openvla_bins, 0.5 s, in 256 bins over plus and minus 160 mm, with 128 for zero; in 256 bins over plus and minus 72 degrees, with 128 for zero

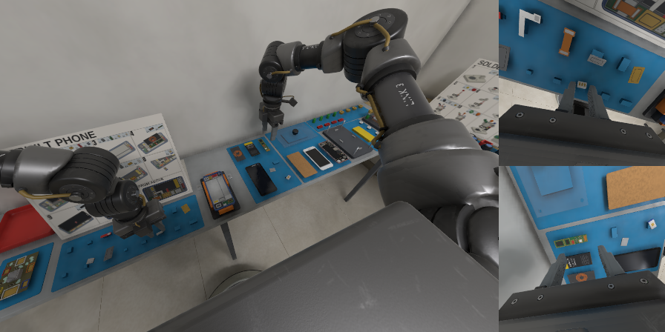R 83 -143 717, 0 64 77, 43 69 -58, 60. L -294 203 524, 1 64 77, 84 -41 34, 24. Base. Camera 563, 0 -64 -77

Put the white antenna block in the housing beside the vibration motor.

128 128 128 128 128 128 138 128 132 133 125 127 133 57 128 128 128
